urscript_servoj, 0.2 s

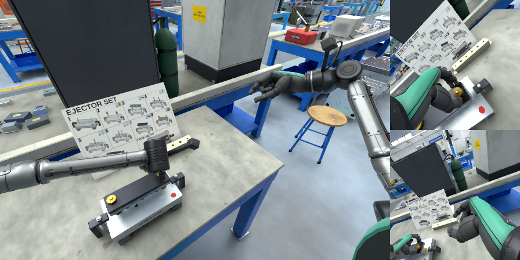R joints 21 44 13 93 88 -76 24, 517 -328 366, 6 84 -55, 100 -8 0, 16, tips 15 25 124, 15 68 125, 6 44 74, -10 40 66, -22 39 60. L joints 78 21 -101 99 38 -81 102, 471 -4 145, -1 -2 -100, -97 -22 1, 30, tips 15 -25 124, 23 -70 125, 6 -72 125, -10 -40 65, -21 -40 58. Torso joints 371. Base. Head -15 39. Camera 93 -21 638, 74 -20 -65, -26 -97 1
servoj([0.3661, 0.7638, 0.2354, 1.6233, 1.5317, -1.3227, 0.4213]) # right
rq_move(213) # right
set_thumb([0.015, 0.025, 0.124]) # right
set_index([0.015, 0.068, 0.125]) # right
set_middle([0.006, 0.044, 0.074]) # right
set_ring([-0.010, 0.040, 0.066]) # right
set_little([-0.022, 0.039, 0.060]) # right
servoj([1.3624, 0.3673, -1.7666, 1.7330, 0.6599, -1.4150, 1.7780]) # left
rq_move(174) # left
set_thumb([0.015, -0.025, 0.124]) # left
set_index([0.023, -0.070, 0.125]) # left
set_middle([0.006, -0.072, 0.125]) # left
set_ring([-0.010, -0.040, 0.065]) # left
set_little([-0.021, -0.040, 0.058]) # left
set_torso([0.371])
set_base([0.000, 0.000, 0.0000])
set_head([-0.2615, 0.6819])

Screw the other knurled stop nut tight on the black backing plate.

servoj([0.3719, 0.7645, 0.2323, 1.6192, 1.5317, -1.3239, 0.4222]) # right
rq_move(214) # right
set_thumb([0.015, 0.026, 0.124]) # right
set_index([0.015, 0.069, 0.125]) # right
set_ring([-0.010, 0.040, 0.065]) # right
set_little([-0.021, 0.039, 0.059]) # right
servoj([1.3294, 0.2049, -1.7124, 1.5489, 0.7610, -1.6996, 2.1047]) # left
rq_move(159) # left
set_thumb([0.015, -0.021, 0.125]) # left
set_index([0.024, -0.073, 0.125]) # left
set_ring([-0.010, -0.040, 0.067]) # left
set_little([-0.021, -0.040, 0.059]) # left
set_torso([0.369])
set_base([0.000, 0.000, 0.0001])
set_head([-0.2609, 0.6798])
